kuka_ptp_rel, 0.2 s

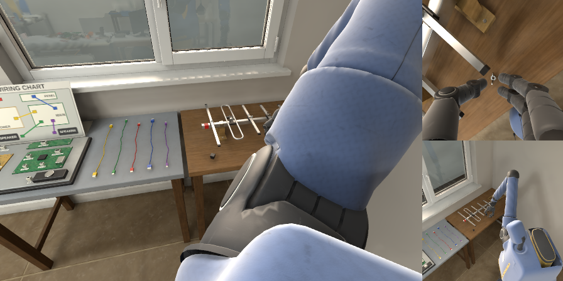R joints 19 134 -91 119 -5 12 -76, 159 -861 50, 24 -6 -97, -93 27 -25, 21, tips 0 -23 176, 15 21 178, -15 21 178. Torso joints 588. Base. Head -63 40. Camera 89 -84 654, 35 -68 -64, -89 -45 0

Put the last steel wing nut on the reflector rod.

PTP_REL {A1 0.09, A2 -1.31, A3 -0.31, A4 -0.32, A5 0.17, A6 -1.07, A7 0.17}
GRIP(21.5)
